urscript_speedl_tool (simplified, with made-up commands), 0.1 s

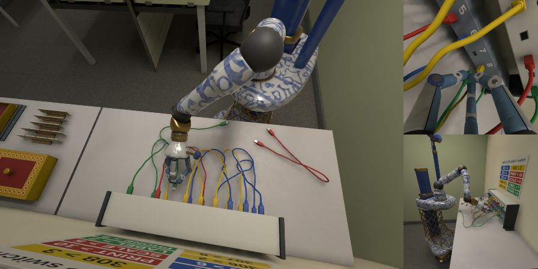R -133 677 133, -14 51 -85, -89 -44 -12, 5, tips 0 -15 145, 2 0 143, -12 8 146. Base. Camera 1566, -5 90 42, 100 5 0

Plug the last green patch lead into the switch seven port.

speedl(in_tool([0.036, -0.019, 0.057, -0.03, 0.18, 0.03]), a=5)
rq_move(255)
set_thumb([0.000, 0.000, 0.000])
set_index([0.000, 0.000, 0.000])
set_middle([0.000, 0.000, 0.000])
set_base([0.000, 0.000, 0.00])
